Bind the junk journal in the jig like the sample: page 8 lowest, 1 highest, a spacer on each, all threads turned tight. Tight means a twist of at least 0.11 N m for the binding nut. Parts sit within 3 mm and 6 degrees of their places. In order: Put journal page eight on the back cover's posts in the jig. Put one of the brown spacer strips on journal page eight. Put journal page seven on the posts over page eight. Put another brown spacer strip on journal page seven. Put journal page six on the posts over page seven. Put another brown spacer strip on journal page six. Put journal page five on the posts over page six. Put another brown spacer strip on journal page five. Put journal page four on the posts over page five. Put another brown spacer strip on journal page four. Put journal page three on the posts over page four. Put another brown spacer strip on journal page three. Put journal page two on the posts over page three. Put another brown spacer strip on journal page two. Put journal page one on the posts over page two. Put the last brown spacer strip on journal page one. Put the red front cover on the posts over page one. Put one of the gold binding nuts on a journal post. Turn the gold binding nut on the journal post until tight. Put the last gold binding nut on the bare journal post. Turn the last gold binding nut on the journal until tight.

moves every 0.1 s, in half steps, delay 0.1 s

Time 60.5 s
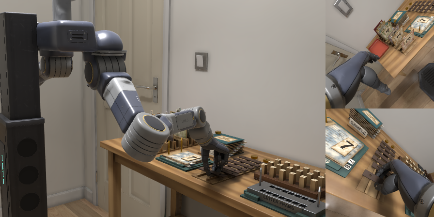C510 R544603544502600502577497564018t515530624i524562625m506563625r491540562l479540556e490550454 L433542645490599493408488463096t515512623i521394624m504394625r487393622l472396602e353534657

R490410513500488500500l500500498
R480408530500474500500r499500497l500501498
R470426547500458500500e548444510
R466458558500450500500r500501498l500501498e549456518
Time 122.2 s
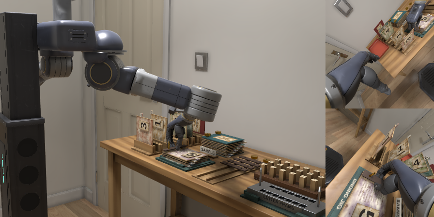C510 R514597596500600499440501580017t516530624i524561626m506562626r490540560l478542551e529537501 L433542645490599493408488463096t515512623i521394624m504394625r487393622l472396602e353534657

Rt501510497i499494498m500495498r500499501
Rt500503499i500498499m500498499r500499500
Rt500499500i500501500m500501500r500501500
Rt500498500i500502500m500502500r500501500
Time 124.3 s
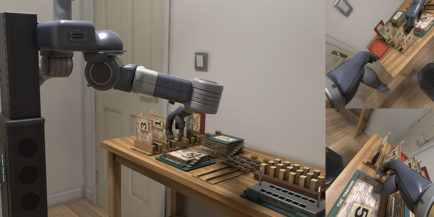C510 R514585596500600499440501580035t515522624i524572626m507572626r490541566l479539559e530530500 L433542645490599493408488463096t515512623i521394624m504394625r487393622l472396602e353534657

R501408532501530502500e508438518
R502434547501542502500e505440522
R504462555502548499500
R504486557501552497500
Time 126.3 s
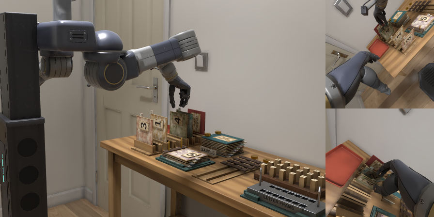C510 R518562645500600500577500564035t515522624i524572626m507572626r490541566l479539559e518497552 L433542645490599493408488463096t515512623i521394624m504394625r487393622l472396602e353534657

hold
R499508498t500508500i500494499m500494499
R501520497t500510500
R501538497t500504500i500494500m500494500
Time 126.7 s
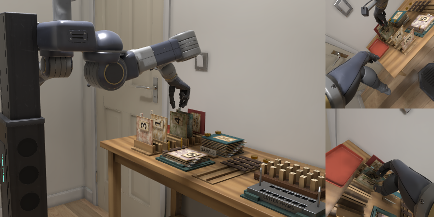C510 R518564645500600500577500564028t515526624i524569625m507569625r490541566l479539559e518497552 L433542645490599493408488463096t515512623i521394624m504394625r487393622l472396602e353534657

R501548497t500504500i500496500m500495500
R499542498i500496500m500495500e499518509
R499524498t500502500i499499500m500499500
R498510496t500506498i499497499m500497499r500500498l500500499
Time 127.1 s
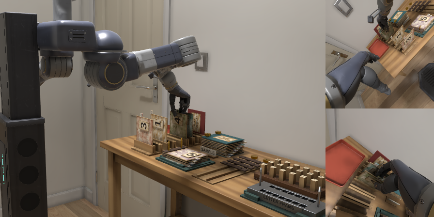C510 R518573645500600500577500564016t515531624i524563625m507562625r490541566l479539559e519502554 L433542645490599493408488463096t515512623i521394624m504394625r487393622l472396602e353534657

Rt500501500i500499500m500499500r500499500l500499500
Rt500504499i500498500m500497499r500500499l500500499
R501498497t501507498i500497499m499496499r500500497l500500498
Rt500499500i500501500m499500500r500500501l500500501
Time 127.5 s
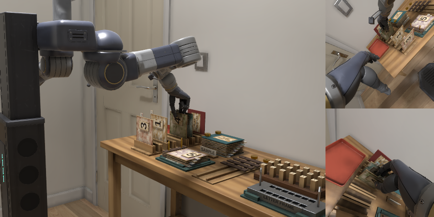C510 R518574645500600500577500564008t515537623i523561625m506559624r490540564l479539558e519502554 L433542645490599493408488463096t515512623i521394624m504394625r487393622l472396602e353534657

Rt500496501i500501501m500502501r500500502
hold
R500498496
hold
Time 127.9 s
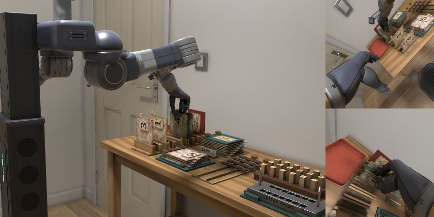C510 R518574645500600500577500564013t515533624i523562626m506561625r490540566l479539560e519502554 L433542645490599493408488463096t515512623i521394624m504394625r487393622l472396602e353534657

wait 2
Rt500504500i500494499m500495500
Ri500494499
Ri500495500m500495500
Rt500503500i500496500m500495500
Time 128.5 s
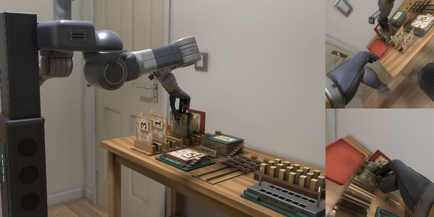C510 R518574645500600500577500564007t515536624i523557625m506557625r490540566l479539560e519502554 L433542645490599493408488463096t515512623i521394624m504394625r487393622l472396602e353534657

Rt500499500i500496500m500495500
Rt499500500i500499500m500499500
Rt501512496i499496498m499495497r500500499l500500499
Rt502524491i498491496m499490494r500500497l501500497
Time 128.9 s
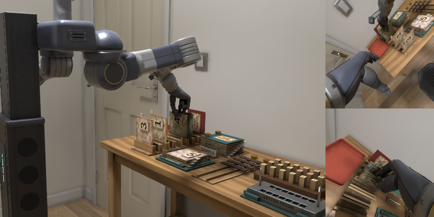C510 R518574645500600500577500564004t515535624i524554625m506554626r490540566l479539560e519502554 L433542645490599493408488463096t515512623i521394624m504394625r487393622l472396602e353534657

Rt504530486i497487494m499486492
Rt504528487i497486494m499486492r500500497l501501497
Ri497485493m498485491r500500497
Rr500500497l500500498
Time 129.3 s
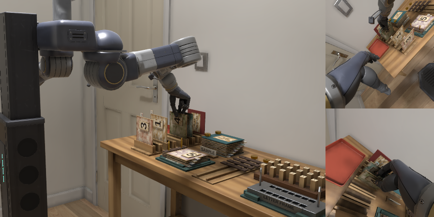C510 R518574645500600500577500564000t515539623i524554625m506554625r490540563l479540556e519502554 L433542645490599493408488463096t515512623i521394624m504394625r487393622l472396602e353534657

Rt503527487r500500497l500500498
hold
Ri494486494r500501497l500501498
Rr500497502
Rr500498503
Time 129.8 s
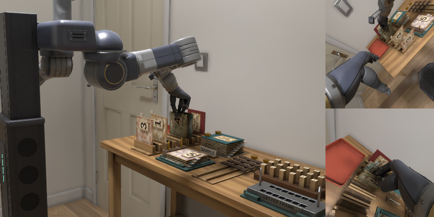C510 R518573645500600500577500564000t517539623i526553625m509553625r490540559l479540553e519502554 L433542645490599493408488463096t515512623i521394624m504394625r487393622l472396602e353534657

Rt502524488r500498503
Rt502520491r500498503
hold
Rm496485491r500498503
hold
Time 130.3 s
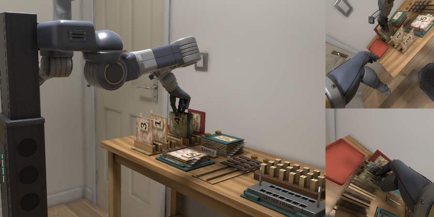C510 R518573645500600500577500564000t516541623i526553625m509553625r491536563l479541553e519502554 L433542645490599493408488463096t515512623i521394624m504394625r487393622l472396602e353534657

hold
hold
hold
R500496496
R498486496
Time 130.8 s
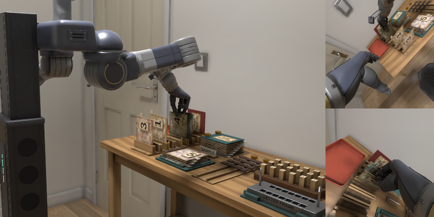C510 R518573645500600500577500564000t515541623i525553625m503553625r491535565l479541553e519502554 L433542645490599493408488463096t515512623i521394624m504394625r487393622l472396602e353534657

R498464496
R498438496
R502424490e495462489
R509422485e497458482
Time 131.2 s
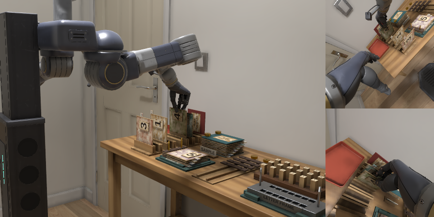C510 R518564645500600500577500564000t515540623i525553625m503553625r491535565l479541553e518497552 L433542645490599493408488463096t515512623i521394624m504394625r487393622l472396602e353534657

R529436466
R549456442
R564476421e531482420
R572492409499502503500e530488411
